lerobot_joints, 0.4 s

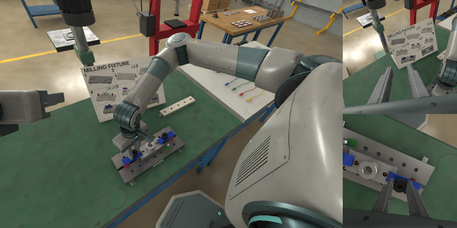R joints 80 11 -106 106 -105 76 -77, 479 33 958, 0 0 -100, 9 100 0, 30. L joints 73 58 -52 127 -98 64 18, 593 164 1317, 50 -61 -61, -77 -64 0, 35. Torso joints 875. Camera 220 255 1603, 29 -60 -75, -84 -54 10
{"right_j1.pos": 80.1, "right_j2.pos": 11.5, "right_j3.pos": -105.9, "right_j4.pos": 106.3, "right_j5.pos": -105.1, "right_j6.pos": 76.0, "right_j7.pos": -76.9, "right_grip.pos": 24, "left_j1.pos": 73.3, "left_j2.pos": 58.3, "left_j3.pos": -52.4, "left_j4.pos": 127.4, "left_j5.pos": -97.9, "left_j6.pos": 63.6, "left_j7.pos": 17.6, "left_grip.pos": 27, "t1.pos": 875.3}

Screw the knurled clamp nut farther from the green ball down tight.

{"right_j1.pos": 75.4, "right_j2.pos": 12.5, "right_j3.pos": -100.3, "right_j4.pos": 106.3, "right_j5.pos": -108.1, "right_j6.pos": 81.7, "right_j7.pos": -20.8, "right_grip.pos": 0, "left_j1.pos": 73.2, "left_j2.pos": 58.4, "left_j3.pos": -52.4, "left_j4.pos": 127.4, "left_j5.pos": -97.9, "left_j6.pos": 63.6, "left_j7.pos": 17.6, "left_grip.pos": 27, "t1.pos": 875.8}
